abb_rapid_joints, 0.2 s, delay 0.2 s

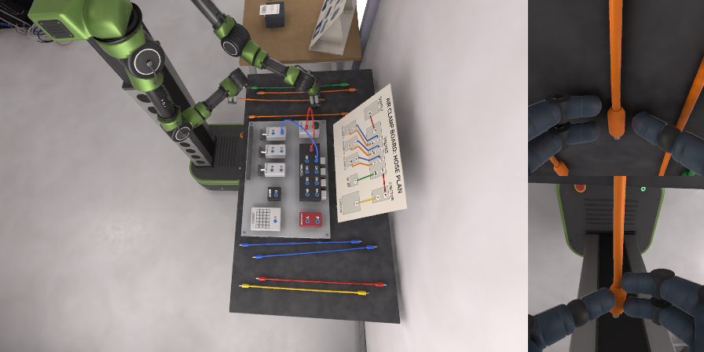R joints -45 -14 108 40 -84 134, 204 34 844, -33 -9 -94, 14 -99 5, 4, tips 0 -9 128, 12 12 131, -12 12 132. L joints -26 31 48 -42 -78 -55, 663 26 824, 33 -9 -94, 13 99 -5, 24, tips 0 21 129, 12 -20 130, -12 -20 130. Torso joints 700. Base. Camera 553 -808 2014, -12 33 -94, 99 5 -11
T_ROB_R: MoveAbsJ [-45.0,-13.7,108.1,40.3,-84.5,134.2], vmax, fine, tool0;
T_ROB_R: g_MoveTo 4.2;
T_ROB_R: Set_thumb [0.0,-9.1,127.5];
T_ROB_R: Set_index [11.5,12.1,130.7];
T_ROB_R: Set_middle [-11.5,12.3,131.9];
T_ROB_L: MoveAbsJ [-26.1,31.0,48.0,-42.1,-78.4,-55.0], vmax, fine, tool0;
T_ROB_L: g_MoveTo 24.0;
T_ROB_L: Set_thumb [0.0,21.4,129.1];
T_ROB_L: Set_index [11.5,-19.6,130.2];
T_ROB_L: Set_middle [-11.5,-19.9,130.2];
Set_torso [700.5];
Set_base [0.0,0.0,0.0];

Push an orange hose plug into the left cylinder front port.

T_ROB_R: g_MoveTo 0.0;
T_ROB_R: Set_thumb [0.0,-2.1,123.5];
T_ROB_R: Set_index [11.5,5.0,126.7];
T_ROB_R: Set_middle [-11.5,2.3,125.9];
T_ROB_L: g_MoveTo 9.3;
T_ROB_L: Set_thumb [0.0,13.2,129.1];
T_ROB_L: Set_index [11.5,-12.7,130.1];
T_ROB_L: Set_middle [-11.5,-12.3,130.2];
